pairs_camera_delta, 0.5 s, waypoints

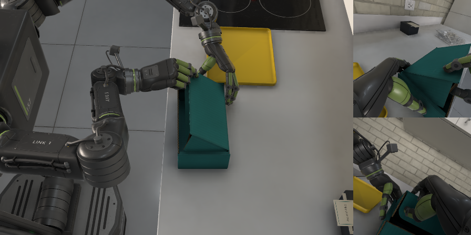R 30 -102 1173, 73 23 65, 67 -45 -59, 18, tips 16 24 124, 15 71 126, 7 43 72, -9 41 65, -21 39 58. L 93 -71 1244, -38 91 17, -86 -42 30, 96, tips 15 12 123, 21 -106 124, 4 -106 125, -13 -107 122, -28 -104 103. Base. Camera 1023, 0 -59 -81

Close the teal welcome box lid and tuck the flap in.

R: position x=-4 y=+6 z=+8 rotation rx=-0.1 ry=+0.9 rz=-0.7 grip=-1 thumb thumb_x=+0 thumb_y=+0 thumb_z=+0 index index_x=+0 index_y=-2 index_z=+0 middle middle_x=+0 middle_y=+0 middle_z=+1 ring ring_x=+0 ring_y=+0 ring_z=+0 little little_x=+0 little_y=+0 little_z=+1 | L: position x=+0 y=+0 z=+0 thumb thumb_x=+0 thumb_y=+0 thumb_z=+0 index index_x=+0 index_y=+0 index_z=+0 middle middle_x=+0 middle_y=+0 middle_z=+0 ring ring_x=+0 ring_y=+0 ring_z=+0 little little_x=+0 little_y=-1 little_z=+0 | base forward=+0 left=+0 turn_left=+0.0
